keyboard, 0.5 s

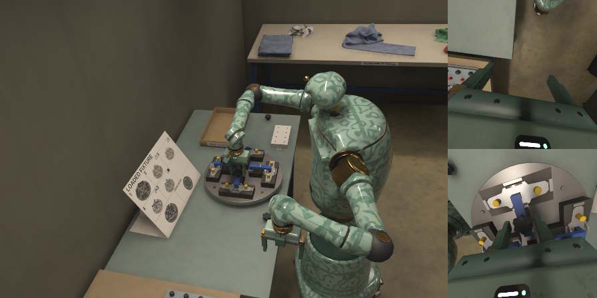R -42 1178 1357, 0 100 0, -95 0 30, 48. L 100 1081 826, 0 100 0, 94 0 -33, 110. Base. Camera 2126, -6 61 79, 100 9 0

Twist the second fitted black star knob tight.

R> q60
